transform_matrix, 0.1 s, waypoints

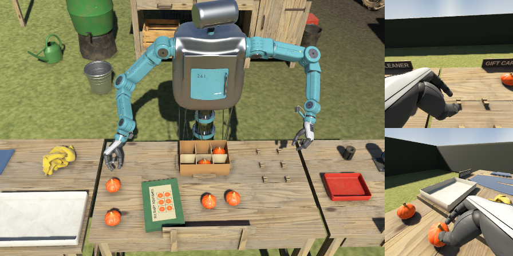R 495 -484 119, 58 20 -79, 32 -95 0, 10, tips 15 28 124, 15 65 125, 6 43 74. L 411 441 167, 21 -58 -79, -94 -34 0, 10, tips 15 -29 124, 15 -64 125, 7 -44 74. Base. Camera 1632 -174 1468, -72 4 -69, 4 100 2
right matrix: 0.750 0.316 0.581 0.495 0.249 -0.949 0.196 -0.484 0.613 -0.002 -0.790 0.119; gripper: 0.010; thumb: 0.015 0.028 0.124; index: 0.015 0.065 0.125; middle: 0.006 0.043 0.074
left matrix: 0.270 -0.940 0.208 0.411 -0.739 -0.341 -0.582 0.441 0.618 0.004 -0.787 0.167; gripper: 0.010; thumb: 0.015 -0.029 0.124; index: 0.015 -0.064 0.125; middle: 0.007 -0.044 0.074
base: 0.000 0.000 0.000

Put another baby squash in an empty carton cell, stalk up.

right matrix: 0.764 0.263 0.589 0.503 0.211 -0.965 0.158 -0.507 0.610 0.004 -0.793 0.110; gripper: 0.011; thumb: 0.016 0.029 0.124; index: 0.015 0.064 0.126
left matrix: 0.264 -0.942 0.207 0.411 -0.743 -0.335 -0.579 0.441 0.615 -0.001 -0.789 0.167; thumb: 0.015 -0.028 0.124; index: 0.016 -0.065 0.125; middle: 0.006 -0.044 0.074
base: 0.000 -0.001 0.000
